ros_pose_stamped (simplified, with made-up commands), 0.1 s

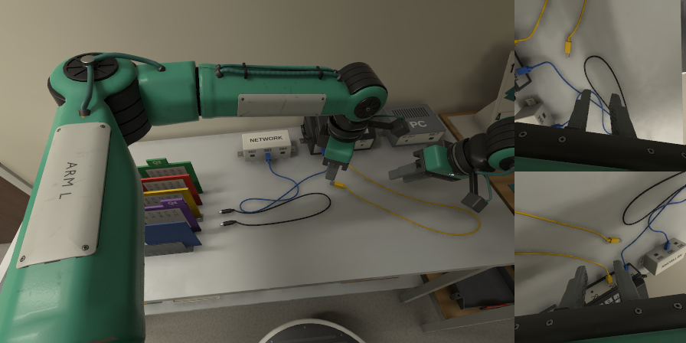R 495 -210 142, 34 40 -85, 0 90 43, 36. L 511 -43 174, 0 0 -100, -90 44 0, 26. Base. Camera 178 134 643, 59 -1 -80, -8 -100 -5
right_pose: {position: {x: 0.4953, y: -0.2096, z: 0.1417}, orientation: {x: 0.037, y: 0.961, z: 0.215, w: 0.170}}
right_gripper: {position: 0.0358}
left_pose: {position: {x: 0.5108, y: -0.0434, z: 0.1738}, orientation: {x: -0.529, y: 0.848, z: 0.001, w: 0.000}}
left_gripper: {position: 0.0258}
base: {forward: 0.0000, left: 0.0000, turn_left: 0.000}

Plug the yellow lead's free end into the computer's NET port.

right_pose: {position: {x: 0.4581, y: -0.2223, z: 0.1390}, orientation: {x: 0.046, y: 0.949, z: 0.263, w: 0.165}}
left_pose: {position: {x: 0.5433, y: -0.0728, z: 0.1324}, orientation: {x: -0.529, y: 0.849, z: -0.001, w: 0.002}}
